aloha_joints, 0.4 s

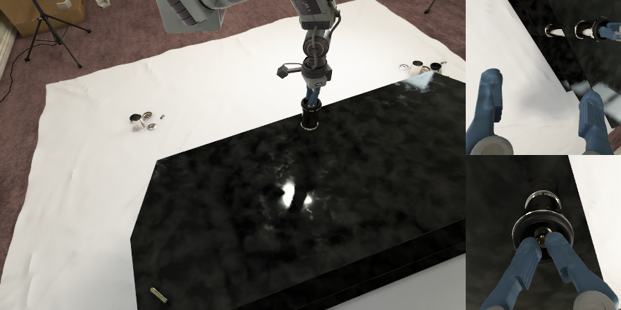R joints 118 27 32 118 40 -4 152, 328 -207 547, 0 0 -100, -30 95 0, 6. L joints 161 0 29 132 -6 -12 -172, 303 31 718, 17 -37 -92, -38 -88 28, 72. Torso joints 186. Base. Camera 258 -907 1145, -17 62 -77, 98 12 -12
[2.815, -0.001, 0.505, 2.311, -0.104, -0.214, -3.009, 1.00, 2.053, 0.469, 0.553, 2.056, 0.703, -0.068, 2.656, 0.08, 0.186, 0.000, 0.000, 0.000]

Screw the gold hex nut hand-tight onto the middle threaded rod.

[2.814, -0.001, 0.505, 2.311, -0.104, -0.213, -3.009, 1.00, 2.113, 0.378, 0.435, 2.067, 0.565, -0.089, 1.710, 0.12, 0.186, 0.000, 0.000, 0.000]
